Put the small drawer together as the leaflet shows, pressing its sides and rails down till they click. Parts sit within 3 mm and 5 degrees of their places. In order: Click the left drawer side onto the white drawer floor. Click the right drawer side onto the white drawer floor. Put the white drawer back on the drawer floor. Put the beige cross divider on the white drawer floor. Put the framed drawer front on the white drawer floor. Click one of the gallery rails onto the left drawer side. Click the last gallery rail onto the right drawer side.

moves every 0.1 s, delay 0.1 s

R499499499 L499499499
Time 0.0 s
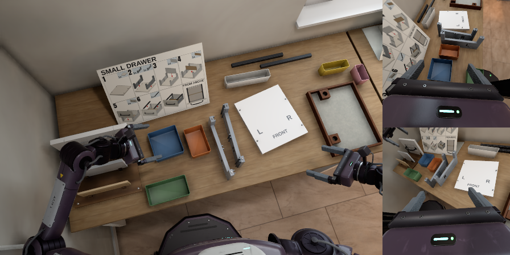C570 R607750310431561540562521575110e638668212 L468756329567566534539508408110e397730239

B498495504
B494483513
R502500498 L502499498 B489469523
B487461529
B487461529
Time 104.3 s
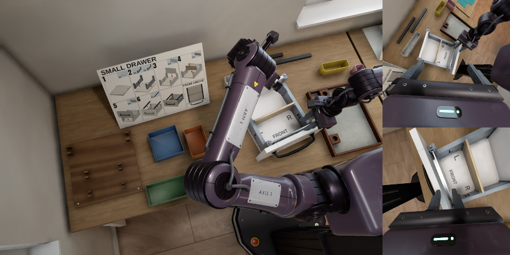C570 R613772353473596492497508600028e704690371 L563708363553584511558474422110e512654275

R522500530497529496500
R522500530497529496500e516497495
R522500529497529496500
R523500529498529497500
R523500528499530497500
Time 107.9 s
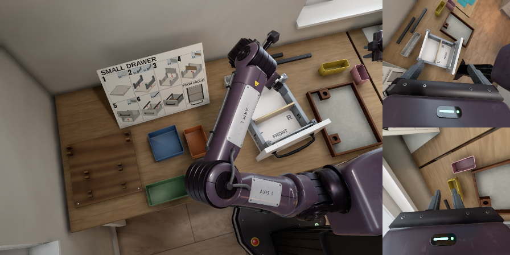C570 R687772431501593536495536407028e736695353 L563708363553584511558474422110e512653275

hold
hold
B502502505
B507506518
B514512535
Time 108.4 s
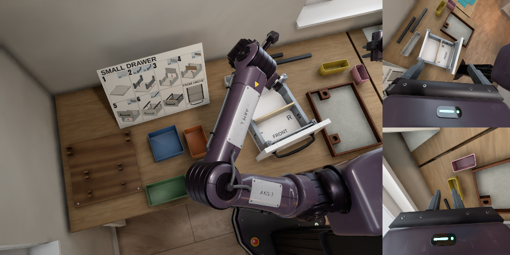C570 R682772433499593536497536407028e733695356 L561708362552584513560475424110e510653273

B520518549
B524522558
B525522561
B522520556
B517516545
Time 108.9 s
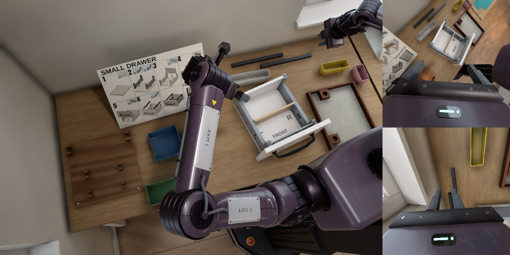C570 R630773449493593535517535408028e698695384 L526709354549584523574474438110e498654256

B511510529
hold
hold
hold
hold
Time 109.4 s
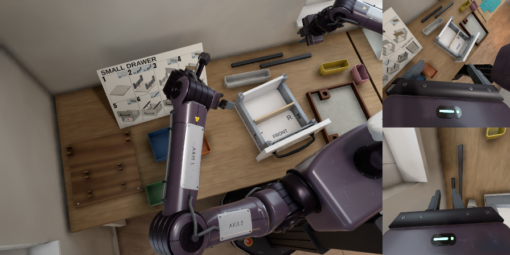C570 R620772450490593535522536409028e690695389 L521708349547584526577475442110e496654251

hold
hold
hold
hold
hold
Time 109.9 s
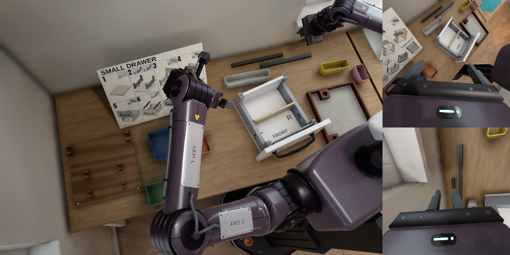C570 R619773450491593535522536409028e689695389 L520708350547584526577474442110e496653251

hold
R501502499498500497500
R501506498496501494500
R500509497494501490500
R501512497492501487500e461497515
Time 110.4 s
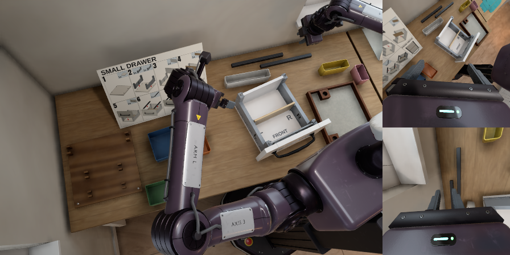C570 R620775450499596529524528407028e683695392 L520708350547584526577474442110e496653251

R501513497492502486500e455493514 Le500497503
R503513497491502485500e452492511
R503511497491502485500e448497509
R503509497492502486500e450498505
R502507497494501490500e459500502
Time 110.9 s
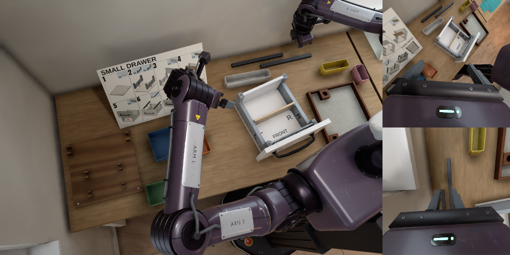C570 R621783449526596512525505403028e658692398 L520708350547584526577474442110e496653251

R501504498497501493500e470500500
R502502498498501496500e481499500
hold
Re491497499
R501501498
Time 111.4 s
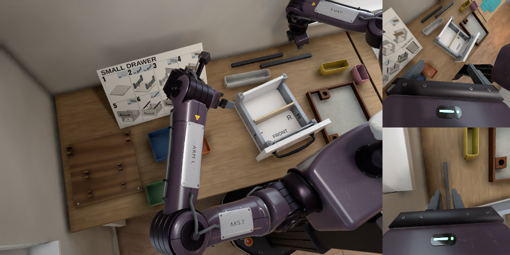C570 R621784448533594508524500403028e649691397 L520708349547584526577474442110e496653251

hold
hold
hold
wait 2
R501494498
R502488497e497490499
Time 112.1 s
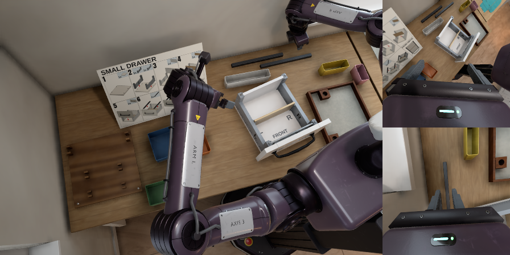C570 R621783448533594508524500403028e650690397 L520708350547584526577474442110e496653251

R502478496e497479498
R502469494500500499500e499474496
R502465493e498472495
R502468493e497474494
R502476495e496481495
